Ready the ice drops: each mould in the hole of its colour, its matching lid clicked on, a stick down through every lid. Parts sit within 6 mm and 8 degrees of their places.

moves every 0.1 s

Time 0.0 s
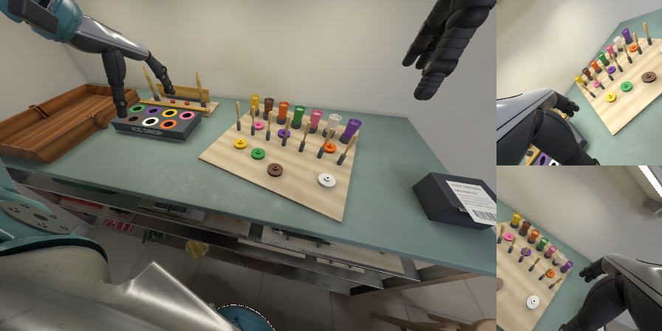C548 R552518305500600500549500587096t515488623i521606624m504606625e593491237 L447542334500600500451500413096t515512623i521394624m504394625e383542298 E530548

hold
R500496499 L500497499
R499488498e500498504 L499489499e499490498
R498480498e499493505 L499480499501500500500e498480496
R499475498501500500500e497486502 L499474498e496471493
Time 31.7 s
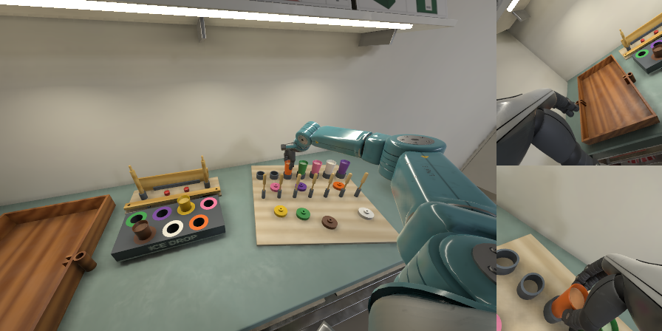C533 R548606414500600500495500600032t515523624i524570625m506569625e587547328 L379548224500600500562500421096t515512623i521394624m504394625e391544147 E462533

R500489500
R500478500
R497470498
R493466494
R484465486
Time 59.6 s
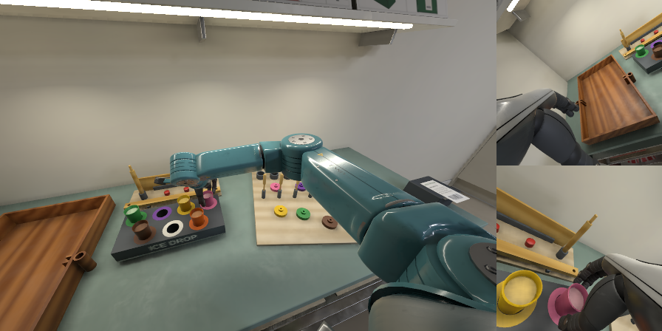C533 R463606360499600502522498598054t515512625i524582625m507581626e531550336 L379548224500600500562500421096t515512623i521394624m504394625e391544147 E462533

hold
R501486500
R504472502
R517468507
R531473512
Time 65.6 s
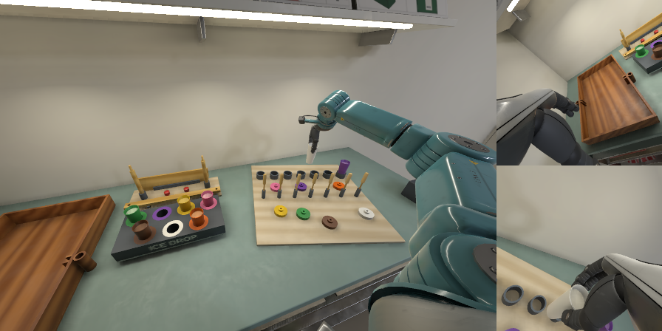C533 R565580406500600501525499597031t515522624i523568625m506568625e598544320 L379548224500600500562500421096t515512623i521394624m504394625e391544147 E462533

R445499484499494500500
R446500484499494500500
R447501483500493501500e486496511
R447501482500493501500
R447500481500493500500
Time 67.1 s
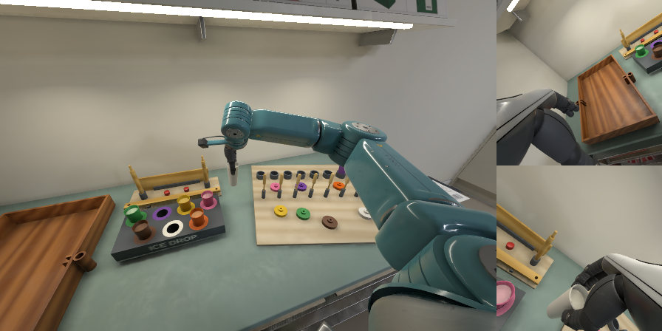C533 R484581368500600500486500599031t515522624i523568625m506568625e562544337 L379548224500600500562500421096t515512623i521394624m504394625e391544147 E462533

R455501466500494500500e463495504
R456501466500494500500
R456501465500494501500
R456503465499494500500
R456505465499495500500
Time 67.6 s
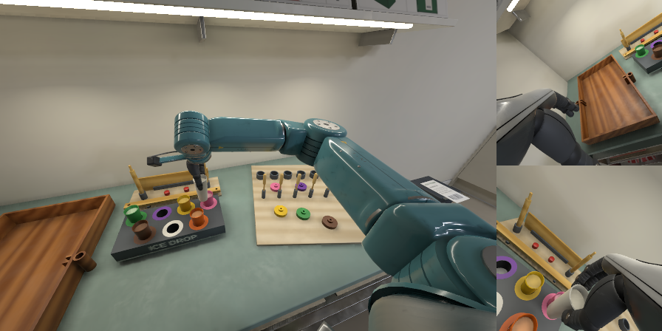C533 R460582350500600500475500597031t515522624i523568625m506568625e541542338 L379548224500600500562500421096t515512623i521394624m504394625e391544147 E462533

R457508466500495500500
R458512466500496501500
R461516469500497501500
R471521477
R483522486500499500500
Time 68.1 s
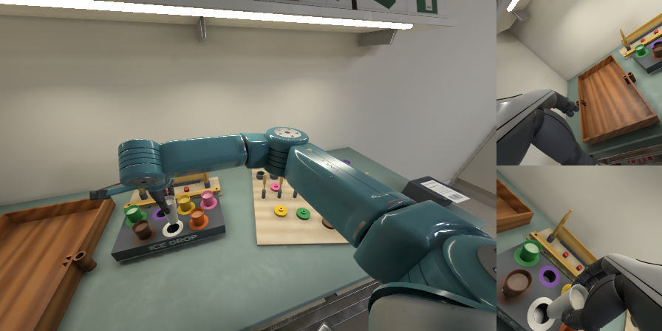C533 R442589335500600500470500595031t515522624i523568625m506568625e520545333 L379548224500600500562500421096t515512623i521394624m504394625e391544147 E462533

R493515494
R498505498t499514497
hold
hold
R499504500501500499500
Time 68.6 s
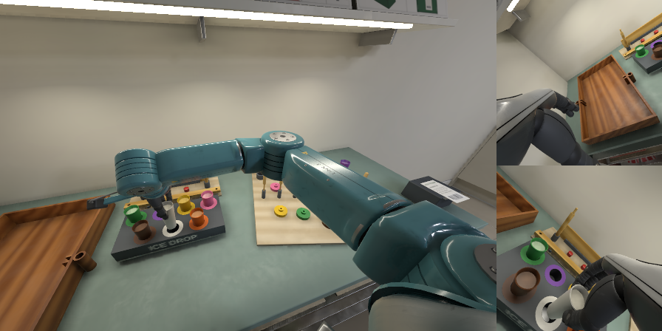C533 R440593333500600500470500595031t514522624i523568625m506568625e518547332 L379548224500600500562500421096t515512623i521394624m504394625e391544147 E462533

R498509499502500497500
R498514499
R499517500
R500519500
R500518500
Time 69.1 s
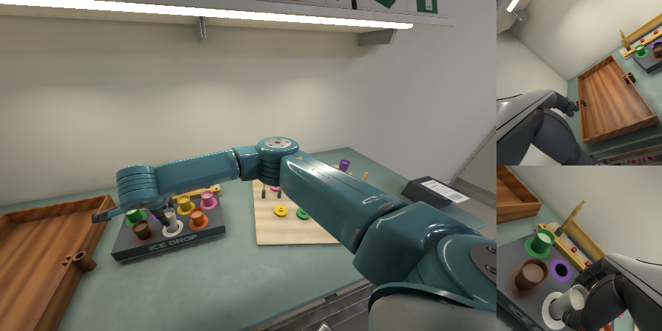C533 R439601333503600501470499595031t514522624i523568625m506568625e516550331 L379548224500600500562500421096t515512623i521394624m504394625e391544147 E462533

R500516500
R500513500
R500509500
R500506500
hold
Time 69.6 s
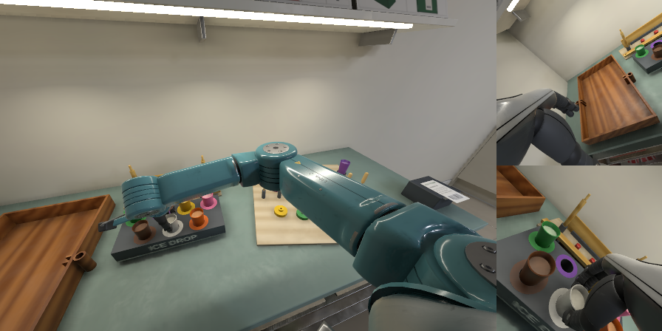C533 R439606333503600502470499595031t514522624i523568625m506568625e516553331 L379548224500600500562500421096t515512623i521394624m504394625e391544147 E462533

Rt502514498
hold
hold
R501500500t501507499i500497500m500496499
R501499500t499500500i500499500m500499500
R500499500t499499500i500501500m500501500
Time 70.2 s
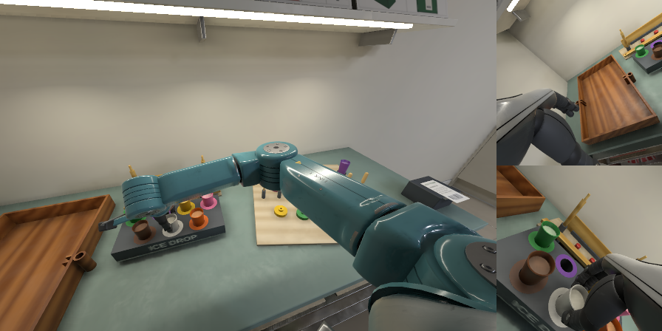C533 R440606333503600501470499595033t514520625i524568625m506569626e516553331 L379548224500600500562500421096t515512623i521394624m504394625e391544147 E462533

Rt499499500i500502500m500502500
Rt500499500i500503500m500502500
Rt500498500i500503500m500503500
Rt501492500i500509500m500509500
Rt501491499i500511500m500511499
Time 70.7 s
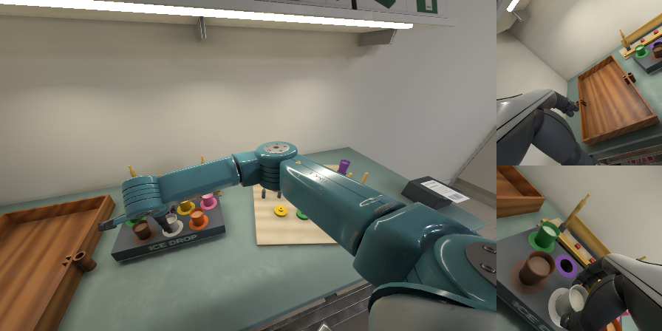C533 R439606333503600501470499595046t514515625i524576625m506577626e516553331 L379548224500600500562500421096t515512623i521394624m504394625e391544147 E462533

Ri500509500
Rt501497500m500504500
hold
R500495500
R501482501
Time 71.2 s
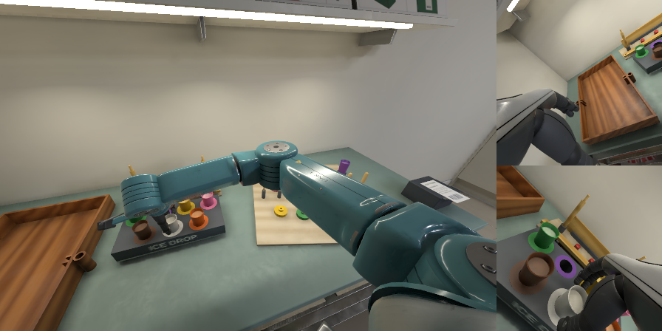C533 R439604333503600501470499595057t515510624i524582625m506583626e516553331 L379548224500600500562500421096t515512623i521394624m504394625e391544147 E462533

R507472504
R520471509500501500500
R534476516500502500500
R543482521500503500500
R548487523500504500500
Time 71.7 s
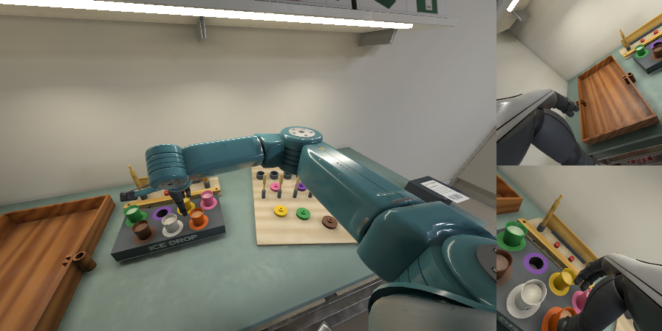C533 R455592341502600502473499596057t515510625i524582625m506583626e529546336 L379548224500600500562500421096t515512623i521394624m504394625e391544147 E462533

R550491523499505500500
R551493524499506499500
R551494524500506499500
R551495524500507500500
R551496524500507500500
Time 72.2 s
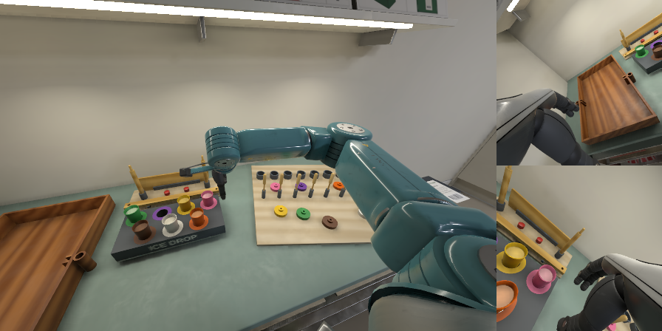C533 R482588353502600501484499599057t515510625i524582625m506583626e555544338 L379548224500600500562500421096t515512623i521394624m504394625e391544147 E462533

R551497524500508500500
R551498524500508500500
R551498524500508500500
R551498524500508500500
R551499524500508500500
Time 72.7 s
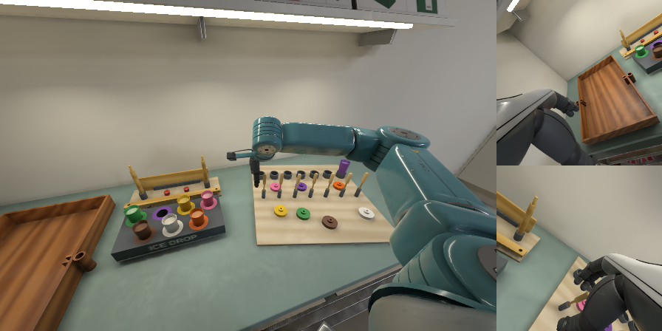C533 R509587366501600501498499600057t515510625i524582625m506583626e580545332 L379548224500600500562500421096t515512623i521394624m504394625e391544147 E462533

R551500524500509500500
R551500524500509500500
R551499524500509500500
R551499525500509500500
R551499524500508500500
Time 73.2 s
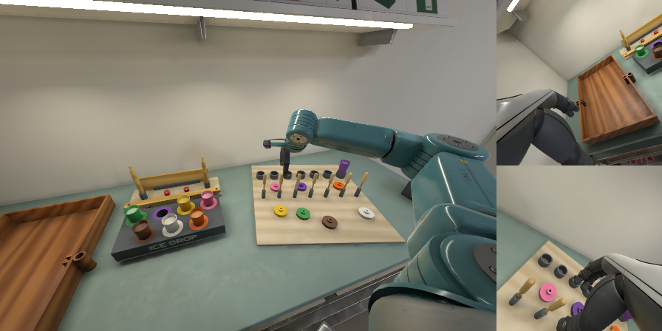C533 R536587379501600500515500599057t515510625i524582625m506583626e596545322 L379548224500600500562500421096t515512623i521394624m504394625e391544147 E462533

R551500524500508500500
R551500524500509500500
R551500524500509500500
R551501524501508500500
R552501524501508500500
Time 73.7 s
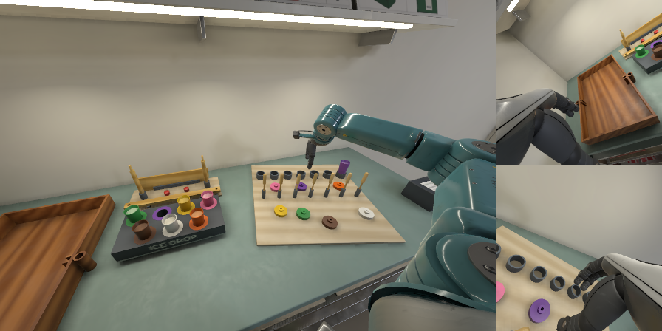C533 R563587392500600500529500596057t515510625i524582625m506583626e605545314 L379548224500600500562500421096t515512623i521394624m504394625e391544147 E462533

R552502524500507500500
R551502524500507500500
R551503524501507499500
R551504524501506499500
R550505524501506500500
